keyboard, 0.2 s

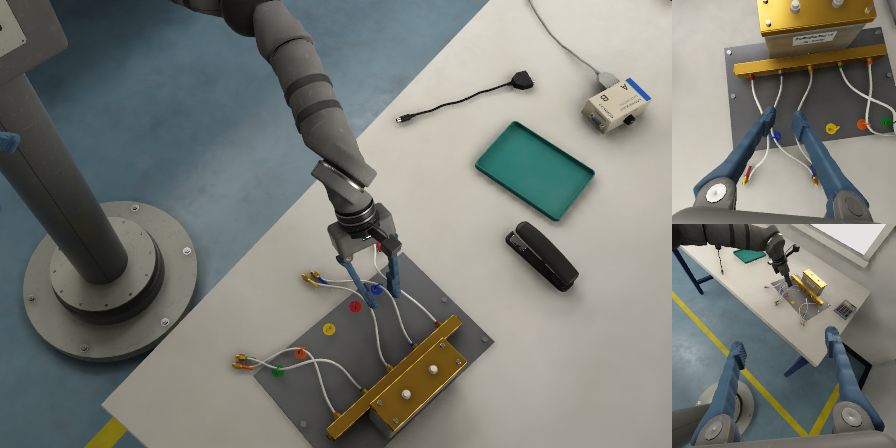R -427 766 477, 79 61 -5, 16 -28 -95, 124. L 110 1059 434, 29 86 -42, -90 10 -43, 26. Camera 1133, 3 88 47, 100 -3 0

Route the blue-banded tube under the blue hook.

L> a11 f15 s16 i3 e3 l1
